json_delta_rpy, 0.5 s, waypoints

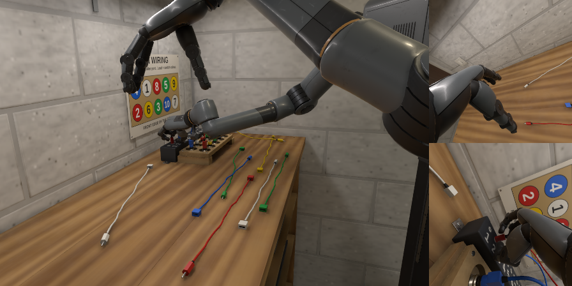R 650 -469 927, 15 -58 -80, 92 -21 32, 8, tips 17 29 108, 26 64 109, 6 43 76, -13 40 67. L 585 152 1189, 0 0 -100, -100 0 0, 96, tips 17 13 122, 29 -106 123, 6 -107 125, -18 -107 121. Base. Camera 531 669 1226, -4 -96 -27, -100 4 -2

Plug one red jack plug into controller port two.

{"right": {"position": {"x": 0.2, "y": 2.4, "z": 8.7}, "rotation": {"roll": 0.1, "pitch": 0.2, "yaw": -0.1}, "grip": 0.09, "thumb": {"thumb_x": 0.4, "thumb_y": -0.5, "thumb_z": 0.1}, "index": {"index_x": -0.1, "index_y": -0.2, "index_z": 0.0}, "middle": {"middle_x": 0.0, "middle_y": 2.9, "middle_z": 3.3}, "ring": {"ring_x": -0.2, "ring_y": 0.0, "ring_z": 0.1}}, "left": {"position": {"x": 1.2, "y": -0.7, "z": -0.6}, "rotation": {"roll": 0.0, "pitch": 0.1, "yaw": 0.0}}, "base": {"forward": 0.1, "left": 0.0, "turn_left": 0.0}}
